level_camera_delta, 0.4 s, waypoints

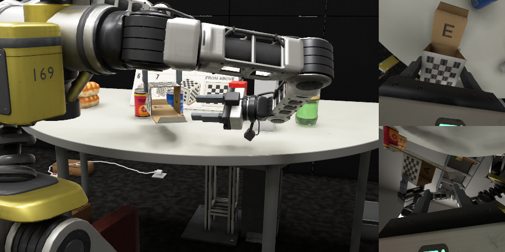R 26 228 1097, -97 4 26, -19 55 -81, 56. L -78 194 1224, 0 100 0, 97 0 24, 86. Base. Camera 338, 0 25 97, 100 -1 0

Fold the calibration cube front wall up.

R554524538578494470500 L492511488500404500475 B500500500
